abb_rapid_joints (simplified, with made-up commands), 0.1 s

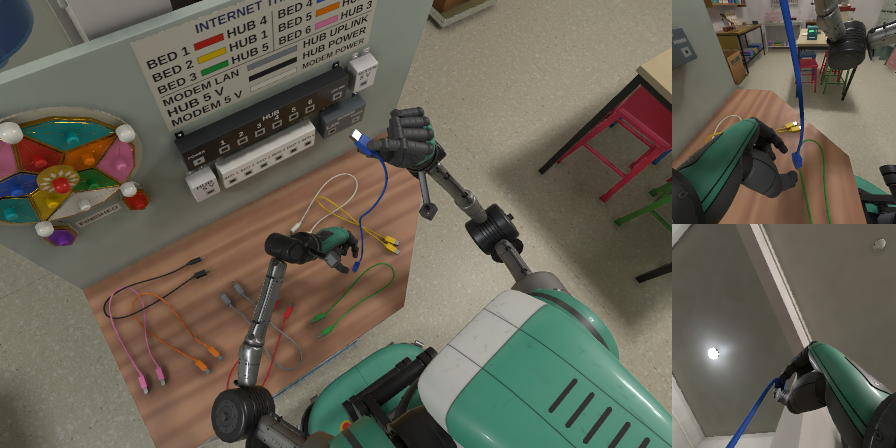R joints 69 24 -29 106 6 25 58, 462 -3 595, 27 89 37, -41 -24 88, 1, tips 14 36 124, 16 58 126, 7 45 63, -11 43 56, -22 42 51. L joints 61 29 -48 99 91 -79 2, 438 -22 117, -50 -23 -84, -45 89 2, 17, tips 15 -24 124, 15 -69 125, 6 -44 75, -10 -40 66, -21 -39 59. Torso joints 192. Base. Camera 237 261 1099, 28 -29 -92, -55 -83 9
T_ROB_R: MoveAbsJ [68.7,23.9,-29.0,106.3,5.8,24.7,57.9], v10, fine, tool0;
T_ROB_R: g_MoveTo 0.6;
T_ROB_R: Set_thumb [14.3,35.6,124.5];
T_ROB_R: Set_index [15.8,57.6,126.0];
T_ROB_R: Set_middle [6.6,44.9,62.7];
T_ROB_R: Set_ring [-10.5,43.2,55.7];
T_ROB_R: Set_little [-22.0,41.6,51.0];
T_ROB_L: MoveAbsJ [60.9,29.1,-47.6,99.1,91.2,-79.3,1.9], v10, fine, tool0;
T_ROB_L: g_MoveTo 16.9;
T_ROB_L: Set_thumb [14.6,-24.4,124.5];
T_ROB_L: Set_index [15.3,-68.9,125.3];
T_ROB_L: Set_middle [6.3,-43.6,74.7];
T_ROB_L: Set_ring [-10.0,-39.9,66.5];
T_ROB_L: Set_little [-21.4,-39.4,59.2];
Set_torso [191.5];
Set_base [0.0,0.0,0.0];

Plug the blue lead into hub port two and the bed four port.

T_ROB_R: g_MoveTo 0.0;
T_ROB_R: Set_thumb [16.8,50.7,119.5];
T_ROB_R: Set_index [18.1,42.9,120.8];
T_ROB_R: Set_middle [6.6,44.9,62.9];
T_ROB_R: Set_ring [-10.8,43.6,55.5];
T_ROB_R: Set_little [-21.4,40.8,51.2];
T_ROB_L: MoveAbsJ [60.5,29.8,-48.2,102.2,90.0,-79.3,4.5], v150, fine, tool0;
T_ROB_L: g_MoveTo 14.6;
T_ROB_L: Set_thumb [15.6,-27.4,124.5];
T_ROB_L: Set_index [15.3,-66.9,125.3];
T_ROB_L: Set_middle [6.3,-43.5,74.8];
T_ROB_L: Set_ring [-10.1,-39.9,65.8];
T_ROB_L: Set_little [-21.1,-39.4,59.2];
Set_base [-0.1,0.2,0.0];
